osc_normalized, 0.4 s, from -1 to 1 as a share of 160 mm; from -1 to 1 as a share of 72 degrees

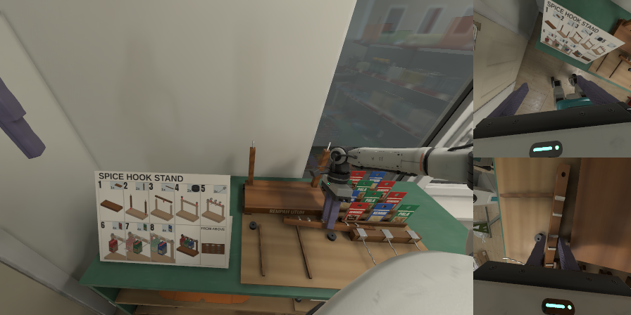R 295 -525 818, -27 21 -94, 74 -58 -34, 33. L 414 151 1279, 0 0 -100, 0 -100 0, 128. Base. Head -30 36. Camera 146 -44 1383, 70 -41 -59, -50 -87 0

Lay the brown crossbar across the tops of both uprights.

[-0.005, 0.005, -0.026, -0.003, -0.004, 0.000, 0.80, 0.000, 0.000, 0.000, 0.000, 0.000, 0.000, -1.00, 0.000, 0.000, 0.000, 0.000, 0.000]
